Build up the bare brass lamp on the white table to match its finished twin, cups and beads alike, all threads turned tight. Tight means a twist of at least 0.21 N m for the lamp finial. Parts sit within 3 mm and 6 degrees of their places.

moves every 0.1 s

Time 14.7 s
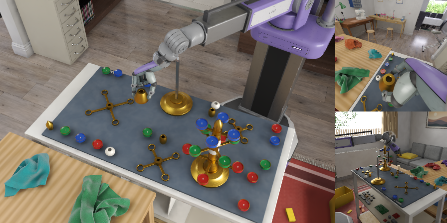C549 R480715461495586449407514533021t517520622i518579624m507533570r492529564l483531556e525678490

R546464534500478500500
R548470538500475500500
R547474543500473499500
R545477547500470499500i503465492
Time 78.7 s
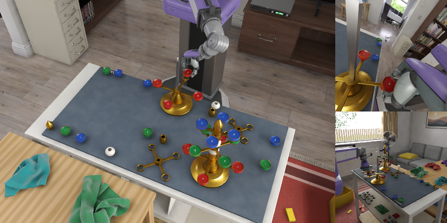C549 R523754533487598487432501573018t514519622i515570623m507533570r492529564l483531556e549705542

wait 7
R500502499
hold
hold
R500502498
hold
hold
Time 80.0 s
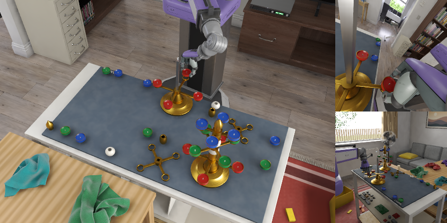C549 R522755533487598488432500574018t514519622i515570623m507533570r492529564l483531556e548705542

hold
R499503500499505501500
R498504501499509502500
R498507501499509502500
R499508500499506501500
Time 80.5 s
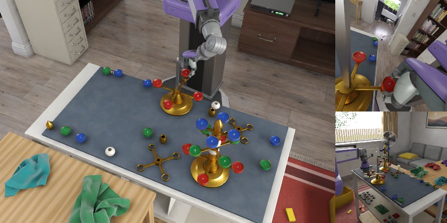C549 R522756534484598488438500579018t514519622i515570623m507533570r492529564l483531556e547706541

R500510499
R500510499
R500510499
R500509499
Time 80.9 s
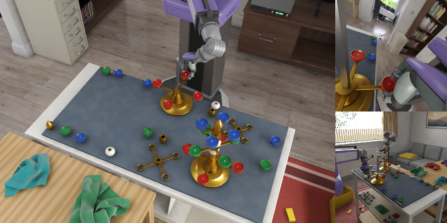C549 R521759534484598488440500580018t514519622i515570623m507533570r492529564l483531556e547709541

R500507499
hold
Rt502515497
hold
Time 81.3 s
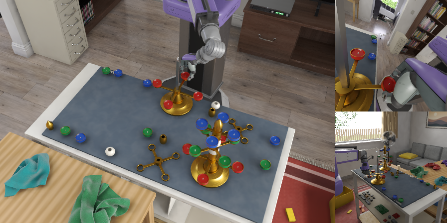C549 R521760534484598488440500580018t514519622i515570623m507533570r492529564l483531556e547710541

hold
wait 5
Rt501509499i501492499r500500499
R501502498500499500500t500501500i500499500r500500499
Rt500499500i500501500r499500500
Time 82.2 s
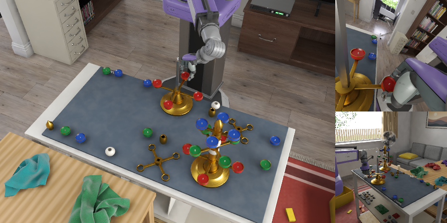C549 R521760534484598488440500580019t515518622i515571623m507533570r492529564l483531556e547710541

Rr499500500
R500502499t500499500i500501500r500500499
R499500498t500499500r500500499
R496493493500499501500t500495500i500504500
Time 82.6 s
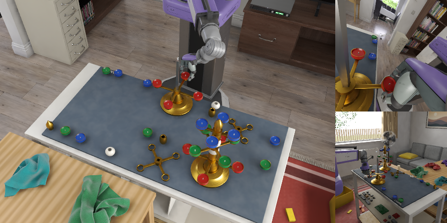C549 R521760534484598487440500580022t515516622i515573623m507533570r492529564l483531556e547710541

R494484484499498502500t500494500i500509500m500500506r500501505l500500506
R497478469498497503500t500496500i500509500m500501506r500501506l500499507
R504477456497496504500t500499500m499502509l500500506
R515482444496495505500i500503500m499503509r499500506l500501508
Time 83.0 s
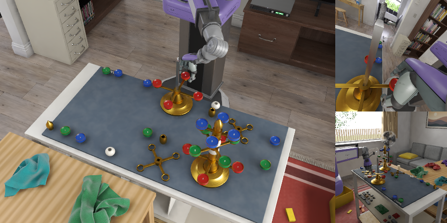C549 R521752522481597484436500577031t515512622i515582623m507534578r492530571l483531563e548705533

R523489438496495505500m499503508r499500505
R528497434496495505500m500501503r499500505l500501506
R526503434496495505500m500501503r500501503l500501502
R516508432496495504500l500501502
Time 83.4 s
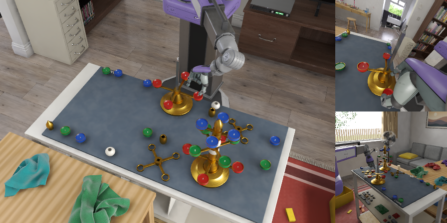C549 R531750498476595478432499573033t515512622i515583623m506536584r491530577l482532569e559704514

R502511432496495503500r500501501l500501502
R482514436497497502500m500500502
R466517442
R453520449498499501500
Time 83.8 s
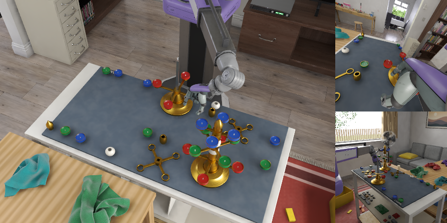C549 R526754478474593475430500571033t515512622i515583623m506536586r491531578l482532570e558708493

R448522456498498502500
R447525463496496503500
R449528469494493505500
R456528477493492506500
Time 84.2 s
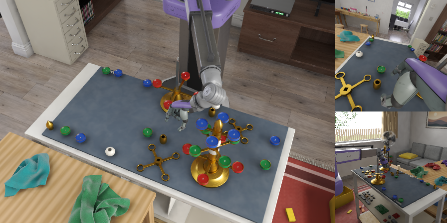C549 R505763461472591469426500567033t515512622i515583623m506536586r491531578l482532570e544716482

R466526485493492507500
R479519492494494505500
R488513497496496503500
R495506499498498502500
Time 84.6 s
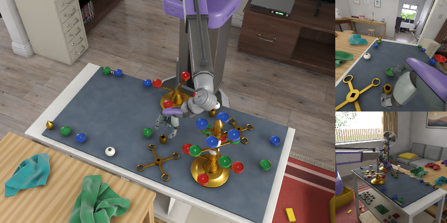C549 R498768458470587461421500562033t515512622i515583623m506536586r491531578l482532570e537724484

R499504500499499501500
R500502499
hold
R500502499
hold
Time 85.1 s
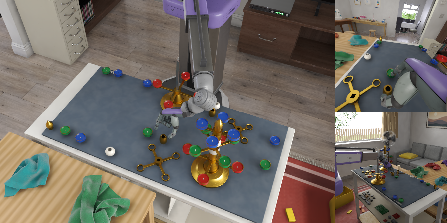C549 R497769458469587460421500561033t515512622i515583623m506536586r491531578l482532570e537725484

hold
R501513498t500503500i500495500
R501524498t500507500i500492500
R501532498t500510500i500489500
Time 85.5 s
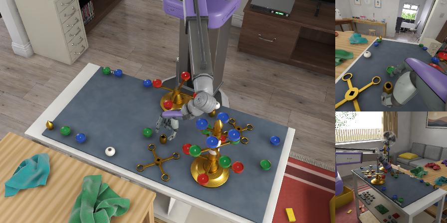C549 R497772458469586460421500561028t515515622i515579623m506536586r491531578l482532570e537728484

R500530499t500509500i500489500
R500520499t500506500
Rt500504500i500495500
Rt500504500i500498500
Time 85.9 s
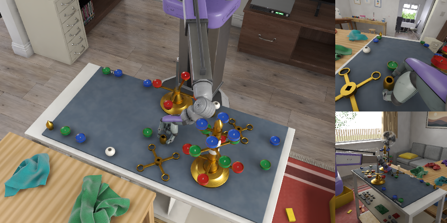C549 R497780458469586460421500561014t515523622i515569623m506536586r491531578l482532570e537735484

R501502499t501502499i501494499r500500499
Rt501509497i502486498m500499497r500499496l501499498
Rt501516494i503479495m500498496l501499496
Rt501518494i503479495m500498496r500499496l502499496
Rt502520494i503479495m500498496r500499496l502500496
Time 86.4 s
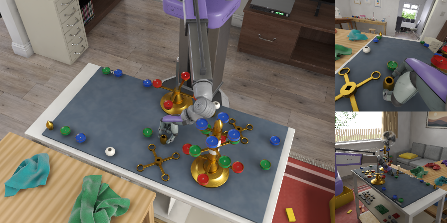C549 R498780458469587460421500561012t515523621i515566623m506535583r492530575l482531567e538735484

Rm500498496r500499496l501500496
Rm500499496r500499496l501499496
R500502499t502519495i503482496m500499496r500499496l501499496
Rt502518495i502484496m501499496r500499496l501500496
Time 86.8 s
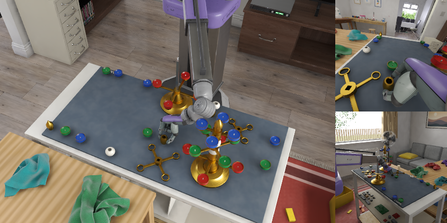C549 R498780458469587460421500561011t515523622i516564623m506533578r492529571l484530561e538735484

Rt502516496i502486497m501499496r500499496l500500497
R501496499t502515496i502488497m500499496r500499496
R502486498t502514497m500500496r500500496l500500498
R503469498
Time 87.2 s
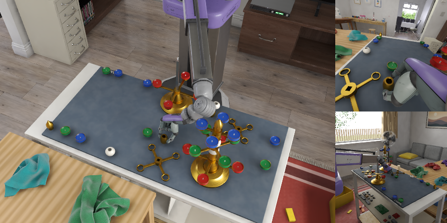C549 R498778458470587460421500561011t515523622i516565623m507532573r492528567l483530557e538733484

R504452499t502520495i502483496m500500497r500500497
R505440502t502521493i502481495m500500498r500500497
R505432503i503480495
R505429507t503520494r500501498
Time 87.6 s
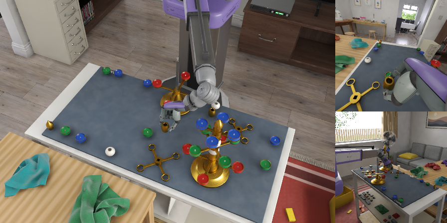C549 R499756459470587460421500561010t514524622i515566623m507532571r492528565l483531556e539714485

R505429511
R506432519t504518495
R506435528t503517495i502481495
R506442539t503516496i502482496
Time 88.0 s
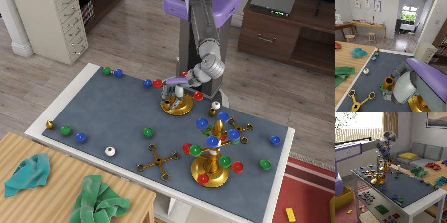C549 R501730466470587460421500561010t515524622i516566623m507532570r492529564l483531556e541691492

R507449547t502515496i502484496
R510453553t502517495
R513457556t502516496i502486497
R517464558t502514496i501488497
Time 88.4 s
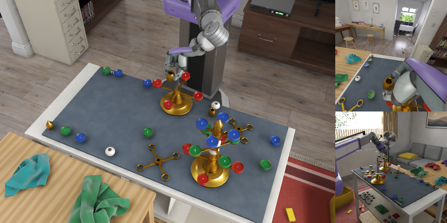C549 R504711485470586460421500561011t515522622i515565623m507532570r492529564l483531556e543675511

R520475559t502513497i501489498
R520488556i501490498
R516503546t502513497
R511511532i501491498
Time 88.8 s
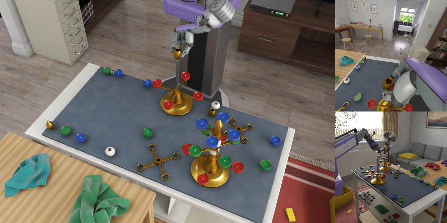C549 R511704506470586460420500561011t515522622i515565623m507532570r492529564l483531556e548670532

R506512519
R503508508t502514496i501489498
Rt502518494i502484496l500500501
Rt503520494i503480495
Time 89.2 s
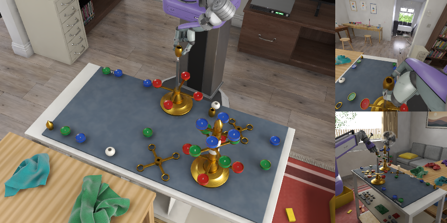C549 R512707512469586460421500561010t515524622i515566623m507532570r492529564l483531556e549672537

hold
Ri503479495
hold
hold
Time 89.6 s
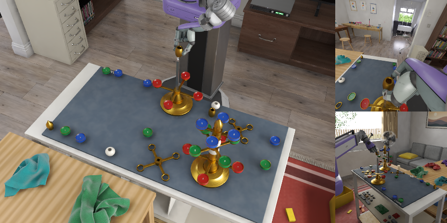C549 R512707512469587460421500561011t516523622i515564622m507532570r492529564l483531556e549672537

Rt502518495i503484496
Rt501517496i502487497
Rt501514497i501489498
R499504499t501514496i501488497
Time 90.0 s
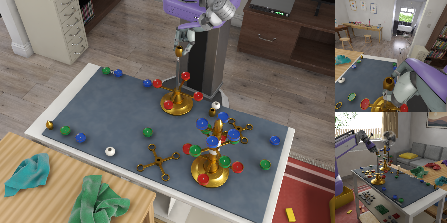C549 R512707512469587460421500561011t515523622i515566623m507532570r492529564l483531556e549672537

R497507500t502516496i502486497
R497510500t502515496
R499512499t503519494i503482495
R500515499t503520494i503480495
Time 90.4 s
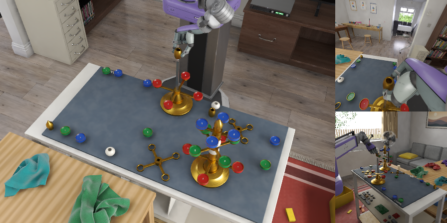C549 R511710512469587460421500561010t515524622i515566623m507532570r492529564l483531556e549675538

R501517499
R500518499
R501520498499500499500i503480495
R500527498t501520494
